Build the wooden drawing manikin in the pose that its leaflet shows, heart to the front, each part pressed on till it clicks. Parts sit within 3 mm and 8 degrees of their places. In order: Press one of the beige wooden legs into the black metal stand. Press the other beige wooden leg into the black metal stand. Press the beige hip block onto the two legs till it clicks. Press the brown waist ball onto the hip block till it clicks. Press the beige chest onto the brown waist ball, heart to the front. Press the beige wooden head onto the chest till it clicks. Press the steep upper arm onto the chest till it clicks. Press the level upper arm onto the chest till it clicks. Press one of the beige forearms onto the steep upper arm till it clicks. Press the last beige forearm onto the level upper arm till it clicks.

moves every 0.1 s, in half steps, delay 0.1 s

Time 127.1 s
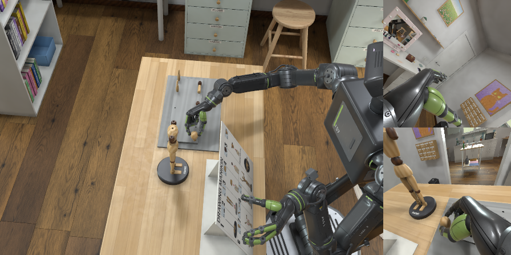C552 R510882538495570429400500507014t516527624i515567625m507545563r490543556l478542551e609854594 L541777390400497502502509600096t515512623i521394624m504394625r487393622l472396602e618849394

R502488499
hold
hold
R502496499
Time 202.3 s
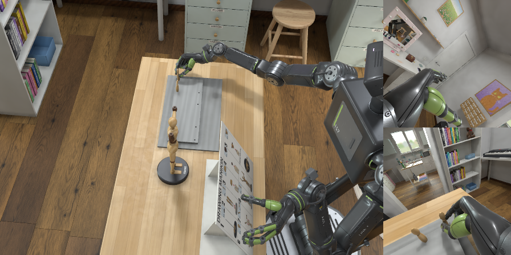C552 R492884626446563444428499569001t515536624i516559624m507545563r490542556l478542551e597846593 L541777391400497502502509600096t515512623i521394624m504394625r487393622l472396602e618849394

R503474497
R503452495
R502436487
R501432477
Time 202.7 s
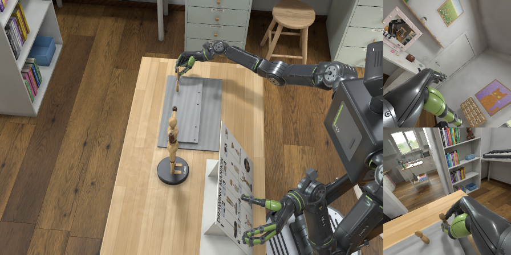C552 R492879625446563445428499569001t515536624i516559624m507545562r490543556l478542551e599847594 L541777391400497502502509600096t515512623i521394624m504394625r487393622l472396602e618849394

R499426456501500502500
R500420439
R501418429
R501418429
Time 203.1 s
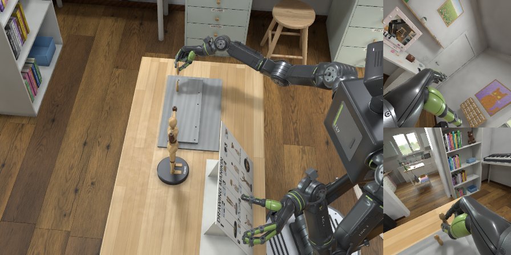C552 R492864617446563445428498569001t515536624i516559624m507545562r490543556l478542551e604849595 L541777391400497502502509600096t515512623i521394624m504394625r487393622l472396602e618849394

R501420429499498503500
R499416429
R499418429
R501418429e478484496
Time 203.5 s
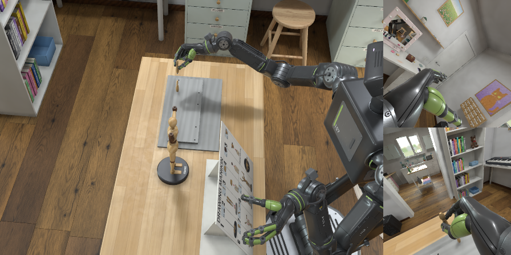C552 R491847601445563445428498569001t515536624i516559624m507545562r490543556l478542551e603850594 L541777390400497502501509600096t515512623i521394624m504394625r487393622l472396602e618849394

R500418427
R501416429501498502500
R501418429
R501418429501500502500t501506498
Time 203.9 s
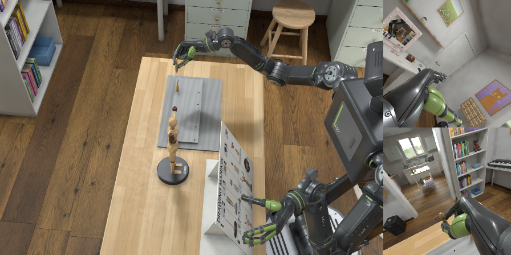C552 R491829586445563444427497569001t515536624i516559624m507545562r490543556l478542551e597846592 L541777390400497502501509600096t515512623i521394624m504394625r487393622l472396602e618849394

R501420429501500502500
R502420426
R502424424501498502500
R500432418
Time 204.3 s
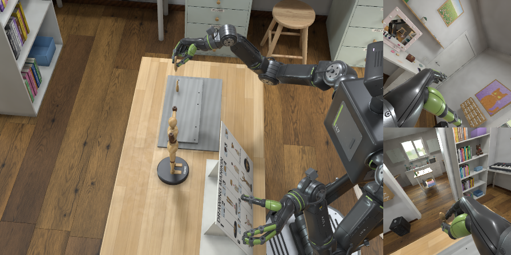C552 R491812570445562445428496569000t515537623i516559624m507545562r490543556l478542551e587840588 L541777390400497502501509600096t515512623i521394624m504394625r487393622l472396602e618849394

R500448418
R502462420
R502474420
R500484420501500502500
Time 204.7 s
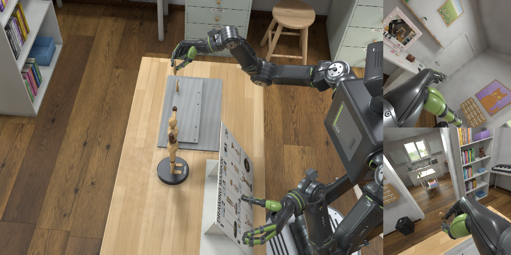C552 R491801552444562445427496568000t515537623i516559624m507545562r490543556l478542551e578834579 L541777390400497502501509600096t515512623i521394624m504394625r487393622l472396602e618849394

R500490418
R500496418
R500496418e481494458
R500498418
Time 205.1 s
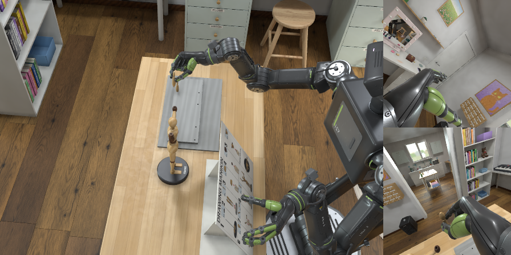C552 R490799535444562445427495568000t515537623i516559624m507545562r490543556l478542551e573833569 L541777390400497502501509600096t515512623i521394624m504394625r487393622l472396602e618849394

R500498418501500502500
R502498418
R500498420
R500498420
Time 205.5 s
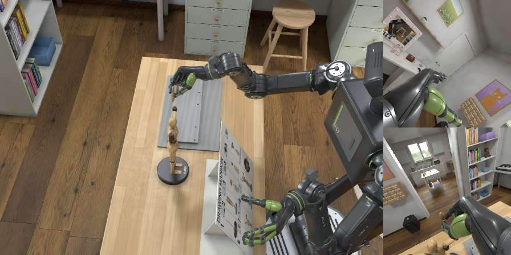C552 R490799516444562445427494568000t515537623i516559624m507545562r490543556l478542551e569831558 L541777390400497502501509600096t515512623i521394624m504394625r487393622l472396602e618849394

R500498418
R500498420
R500496433e494484460
R501496449e494482481
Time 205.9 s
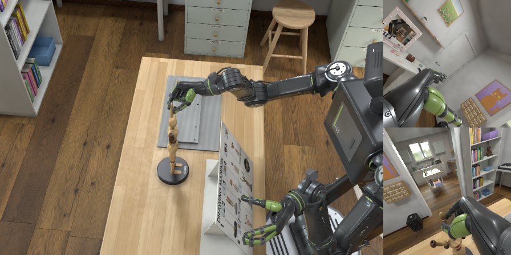C552 R489799498444562445427494568000t515537623i516559624m507545562r490543556l478542551e567829546 L541777390400497502501509600096t515512623i521394624m504394625r487393622l472396602e618849394

R502498474e496488493
hold
hold
hold
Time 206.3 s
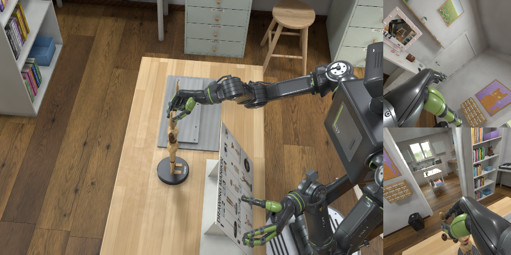C552 R489799491444562445427494568000t515537623i516559624m507545562r490543556l478542551e566827543 L542777390400497502502509600096t515512623i521394624m504394625r487393622l472396602e618849394

hold
hold
R503498503
R502500506
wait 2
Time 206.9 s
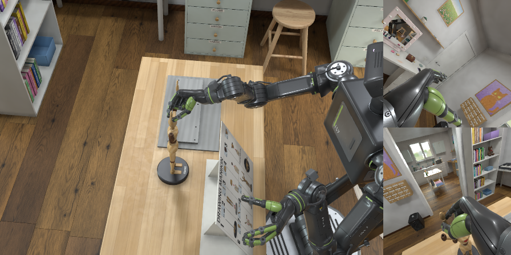C552 R489799492444562445427494568000t515537623i516559624m507545562r490543556l478542551e566827544 L542777390400497502502509600096t515512623i521394624m504394625r487393622l472396602e618849394

hold
R503502489t502505498i500495499e499496503
R502506474e495486506
R502506472e496486499
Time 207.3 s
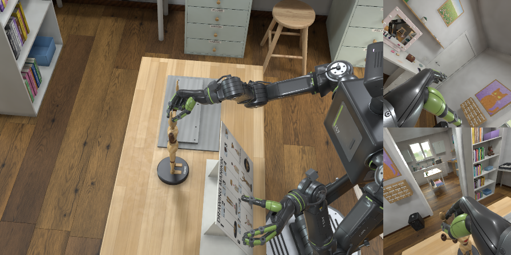C552 R489800491444562445427494568000t515537623i516559624m507545562r490543556l478542551e566826544 L542777390400497502502509600096t515512623i521394624m504394625r487393622l472396602e618849394

R501504477498500501500e497490497
R502504487
hold
hold
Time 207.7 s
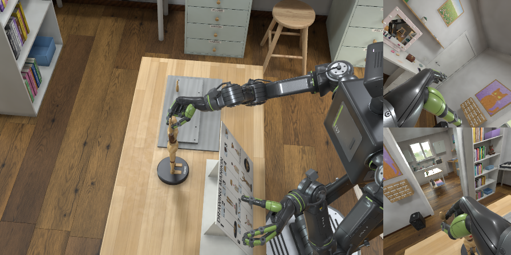C552 R489801486443561445427494568000t516537623i516559625m507545562r490543556l478542551e565824544 L542777390400497502502509600096t515512623i521394624m504394625r487393622l472396602e618849394

hold
R503500503503500501500t500504499i501494498
R503502501506500505500
R503502501
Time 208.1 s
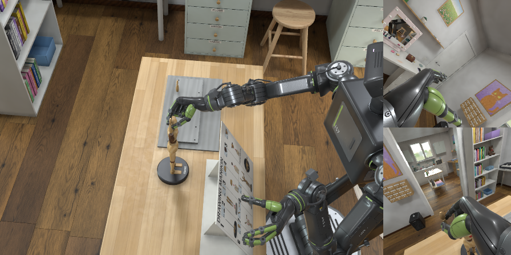C552 R489802486443561446427493568000t516537623i516559624m507545562r490543556l478542551e566824544 L542777390400497502502509600096t515512623i521394624m504394625r487393622l472396602e618849394

R503502503
R501506504
R501508502
R503510501
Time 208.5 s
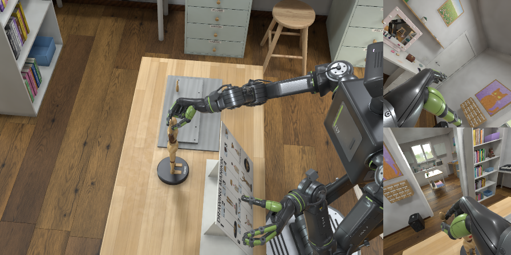C552 R489803486442561446427491568000t516537623i516559624m507545562r490543556l478542551e566826544 L542777390400497502502509600096t515512623i521394624m504394625r487393622l472396602e618849394

R503508501
R501504504
hold
hold
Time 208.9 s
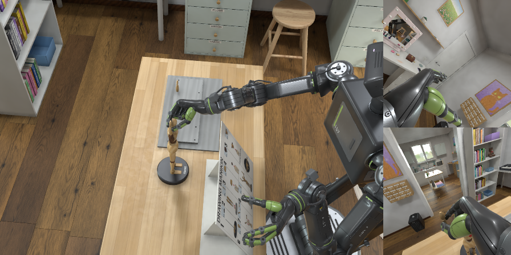C552 R489805486442561446427491568000t517537623i516559624m507545562r490543556l478542551e566827545 L542777390400497502502509600096t515512623i521394624m504394625r487393622l472396602e618849394

Rt499505499
Rt499504499i501496499
Rt499501500i500499500
Rt500499500i500501500
Rt500497500i500503500
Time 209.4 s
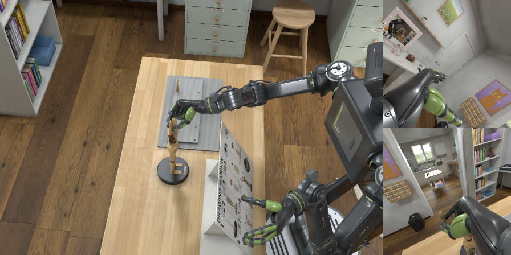C552 R489805486442561446427491568000t517536623i516559625m507545562r490543556l478542551e566827545 L542777390400497502502509600096t515512623i521394624m504394625r487393622l472396602e618849394

R503500501t500495500i500505500
Rt499488500i499511500m500499505r500498504l500499504
Rt499489501i499508501m500499506l500499503
Ri499505501m500500506r500498507l501498506
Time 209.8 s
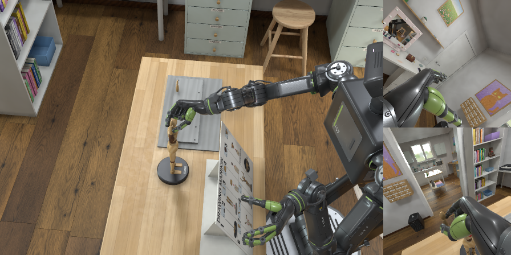C552 R489805486442562446427492568010t516530624i516565625m507544563r490543557l478541552e566827545 L541777390400497502502509600096t515512623i521394624m504394625r487393622l472396602e618849394

Ri500502500m500500506r500499504l500499503
Ri500501500m500500502r500500503l500500503
Rm500500502r500500502l500500502
Rm499500502r500500502
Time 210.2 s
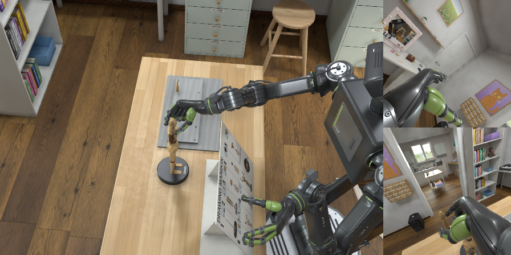C552 R489805486442561446427491568020t515522624i515571625m507544571r490541563l478540557e566827545 L542777390400497502502509600096t515512623i521394624m504394625r487393622l472396602e618849394

Rm499499503r500500502
Rm500500502l501500501
Rm500500502r500499501
hold
R503494501
R503482501
R503468503
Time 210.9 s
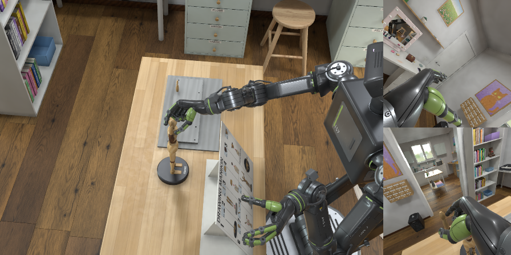C552 R489805486442561446427491568020t515522624i515572625m506543574r490540566l479540559e566827545 L542777390400497502502509600096t515512623i521394624m504394625r487393622l472396602e618849394

R503458503
R503456501
R503458501
R504466501
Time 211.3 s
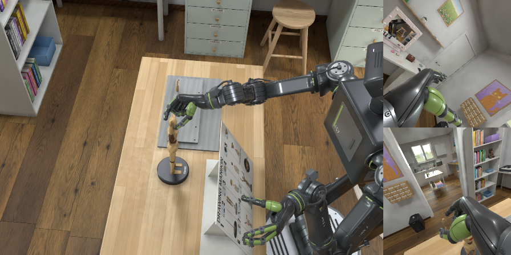C552 R489797486442561446427491568020t515522624i515572625m506543574r490540566l479540559e565822543 L542777390400497502502509600096t515512623i521394624m504394625r487393622l472396602e618849394

R509480495e496482499
R513492490e497486503
R518498484e497486503
R521502481e497490499
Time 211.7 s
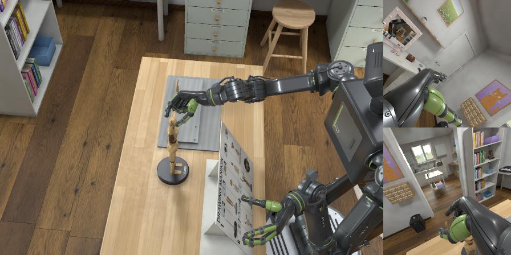C552 R490793484442561446427491568020t515522624i515572625m506543574r490540566l479540559e564818542 L542777390400497502502509600096t515512623i521394624m504394625r487393622l472396602e618849394

R515500489e499496496
Re501502496
hold
hold
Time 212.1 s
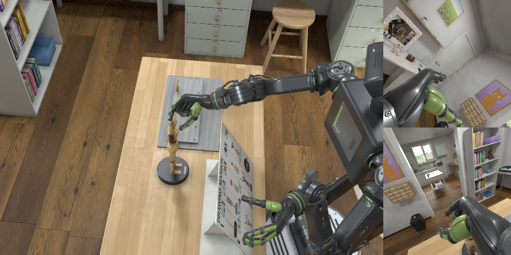C552 R493793481442561446427491568020t515522624i515572625m506543574r490540566l479540559e564817542 L542777390400497502502509600096t515512623i521394624m504394625r487393622l472396602e618849394

hold
R501500502
R501502502
R503506501
R503508501
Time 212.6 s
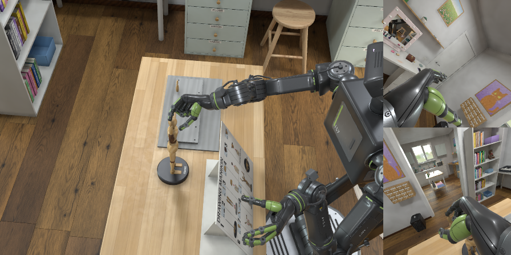C552 R493793481442561446427491568020t515522624i515572625m506543574r490540566l479540559e564817542 L542777390400497502502509600096t515512623i521394624m504394625r487393622l472396602e618849394

R502508499
R502510499
R500512500
R500514500i499500500
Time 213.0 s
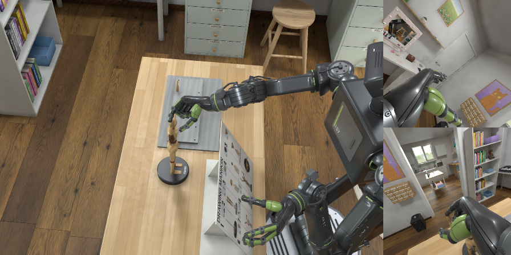C552 R493795481442561446427491568020t515522624i516571625m506543574r490540566l479540559e564818542 L542777390400497502502509600096t515512623i521394624m504394625r487393622l472396602e618849394

R500516500
R498518501i498500500
R498518501
R498520501i497501500
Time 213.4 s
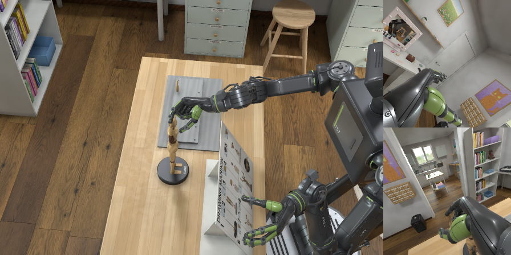C552 R493795480441560446427490568020t515522624i516571625m506543574r490540566l479540559e564819542 L542777390400497502502509600096t515512623i521394624m504394625r487393622l472396602e618849394

R498520501
R502504499
R504502501
R504502501
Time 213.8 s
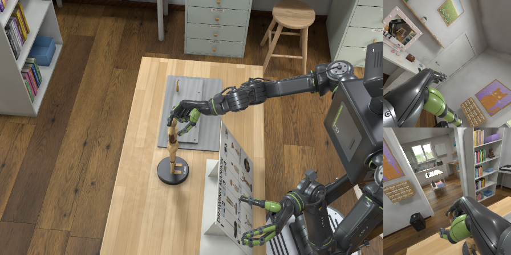C552 R492799480442562446427491568020t515522624i514572625m506543574r490540566l479540559e564821542 L541777390400498502502509600096t515512623i521394624m504394625r487393622l472396602e618849394

R504502501i500499500
R503504501
R501504502
R501504502i500498500
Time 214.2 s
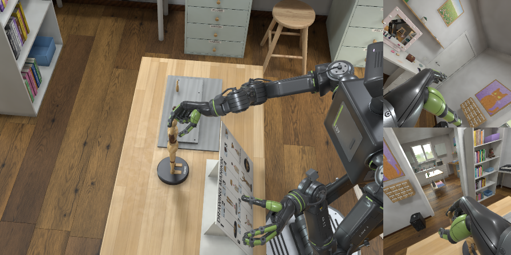C552 R493800480442561446427491568021t515522624i514572625m506543574r490540566l479540559e565822542 L542777390400497502502509600096t515512623i521394624m504394625r487393622l472396602e618849394

R503504501
R504504499
R504504499i500498500
R503504501
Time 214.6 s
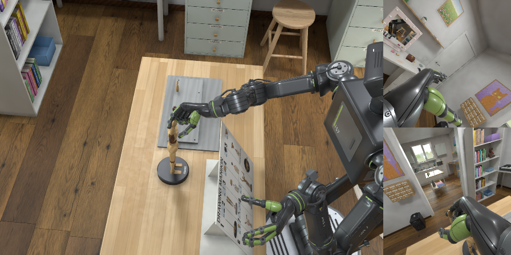C552 R492802479442561446427491568020t515522624i514572626m506543574r490540566l479540559e565822542 L542777390400497502502509600096t515512623i521394624m504394625r487393622l472396602e618849394

R503498503i501498500
R503490503i501499500
R503486503
R504486505
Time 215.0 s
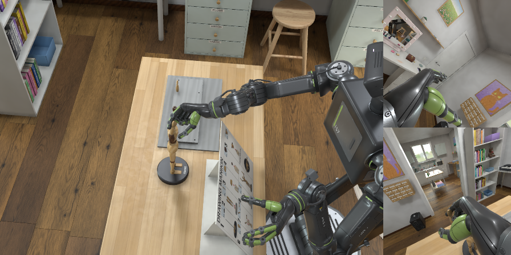C552 R492802480442561446427491568020t515522624i515572626m506543574r490540566l479540559e565823542 L541777390400497502502509600096t515512623i521394624m504394625r487393622l472396602e618849394

R504486505i499499499
R504488505
hold
hold
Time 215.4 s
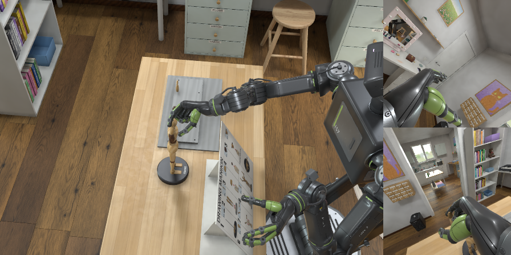C552 R492799480442561446427492568020t515522624i515572625m506543575r490540566l479540559e565821542 L542777390400497502502509600096t515512623i521394624m504394625r487393622l472396602e618849394

Ri500499500
R503494503
R505490503
R506488505
R506490505
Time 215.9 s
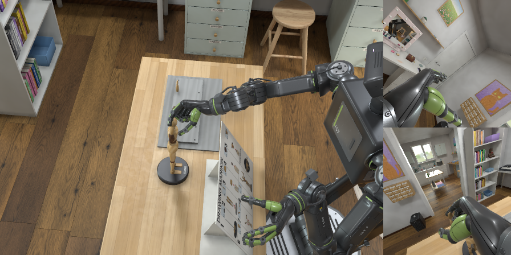C552 R493799480442561446427491568020t515522624i515572625m506543575r490540566l479540559e565821542 L541777390400497502502509600096t515512623i521394624m504394625r487393622l472396602e618849394

R506490505i500498500
R506488505
R506488505e497490503
R507490502
